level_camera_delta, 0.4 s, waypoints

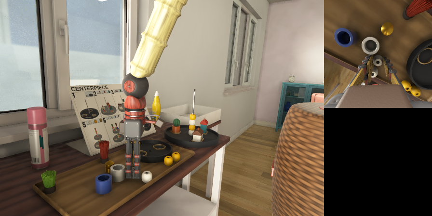R -77 327 604, 1 100 0, 5 0 100, 31. Base. Camera 361, 1 19 98, 100 -4 0

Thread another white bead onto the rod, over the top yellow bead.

R501445502500500501498
